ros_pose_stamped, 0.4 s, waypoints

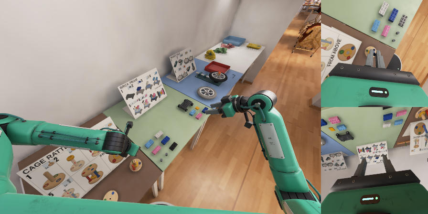R 569 -220 1167, 45 57 -69, -78 63 1, 50. L 415 160 1000, 34 -14 -93, -39 -92 -1, 9. Base. Camera 136 5 1602, 70 4 -71, 6 -100 0
right_pose: {position: {x: 0.5686, y: -0.2202, z: 1.1668}, orientation: {x: -0.396, y: 0.830, z: 0.173, w: 0.353}}
right_gripper: {position: 0.0500}
left_pose: {position: {x: 0.4151, y: 0.1604, z: 1.0003}, orientation: {x: 0.963, y: -0.195, z: 0.182, w: 0.034}}
left_gripper: {position: 0.0088}
base: {forward: 0.0000, left: 0.0000, turn_left: 0.000}

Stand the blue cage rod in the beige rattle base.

right_pose: {position: {x: 0.5685, y: -0.2200, z: 1.1669}, orientation: {x: -0.396, y: 0.830, z: 0.173, w: 0.352}}
left_pose: {position: {x: 0.4096, y: 0.1512, z: 0.9226}, orientation: {x: 0.952, y: -0.240, z: 0.183, w: 0.041}}
left_gripper: {position: 0.0000}
